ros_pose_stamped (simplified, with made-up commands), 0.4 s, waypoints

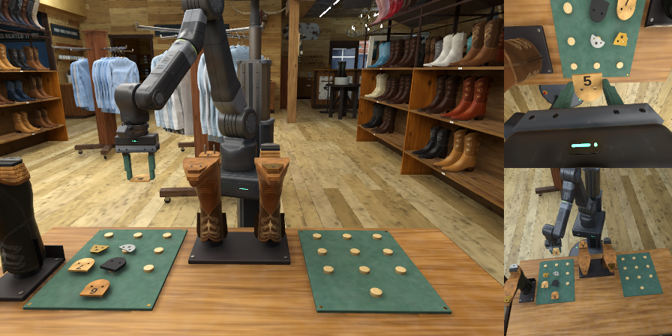R 475 -154 916, 0 0 -100, 34 -94 0, 54. Base. Camera 1266 435 1209, -92 -29 -28, -30 95 -1
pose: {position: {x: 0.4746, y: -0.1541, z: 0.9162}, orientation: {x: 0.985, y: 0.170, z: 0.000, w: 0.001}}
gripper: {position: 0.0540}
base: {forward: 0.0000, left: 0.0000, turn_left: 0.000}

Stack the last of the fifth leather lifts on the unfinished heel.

pose: {position: {x: 0.4474, y: -0.0349, z: 1.0286}, orientation: {x: 0.990, y: 0.144, z: 0.000, w: 0.000}}
gripper: {position: 0.0439}
base: {forward: -0.0001, left: 0.0001, turn_left: 0.000}
